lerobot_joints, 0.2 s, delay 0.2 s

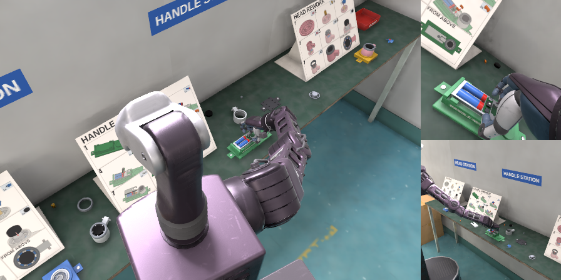R joints 35 41 -21 27 96 -50 -66, 513 -433 36, 2 17 -99, 97 23 6, 23, tips 12 14 91, 14 63 91, 5 37 56, -8 35 50, -18 34 45. Torso joints 743. Base. Camera -155 56 1025, 56 -28 -78, -45 -89 0
{"j1.pos": 34.7, "j2.pos": 41.5, "j3.pos": -21.0, "j4.pos": 27.4, "j5.pos": 95.9, "j6.pos": -49.7, "j7.pos": -66.0, "grip.pos": 29, "thumb_x.pos": 12.3, "thumb_y.pos": 13.6, "thumb_z.pos": 91.4, "index_x.pos": 13.6, "index_y.pos": 62.6, "index_z.pos": 91.3, "middle_x.pos": 5.3, "middle_y.pos": 36.8, "middle_z.pos": 55.7, "ring_x.pos": -8.1, "ring_y.pos": 35.1, "ring_z.pos": 49.8, "little_x.pos": -17.9, "little_y.pos": 33.6, "little_z.pos": 45.2, "t1.pos": 743.1, "forward.pos": 0.0, "left.pos": 0.0, "turn_left.pos": 0.0}

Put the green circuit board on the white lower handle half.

{"j1.pos": 32.5, "j2.pos": 43.1, "j3.pos": -21.3, "j4.pos": 32.4, "j5.pos": 95.3, "j6.pos": -49.4, "j7.pos": -62.1, "grip.pos": 29, "thumb_x.pos": 13.3, "thumb_y.pos": 14.7, "thumb_z.pos": 90.3, "index_x.pos": 13.6, "index_y.pos": 63.7, "index_z.pos": 91.3, "middle_x.pos": 5.3, "middle_y.pos": 36.7, "middle_z.pos": 61.3, "ring_x.pos": -8.1, "ring_y.pos": 34.0, "ring_z.pos": 54.3, "little_x.pos": -17.9, "little_y.pos": 32.6, "little_z.pos": 47.2, "t1.pos": 743.1, "forward.pos": 0.0, "left.pos": 0.1, "turn_left.pos": 0.0}
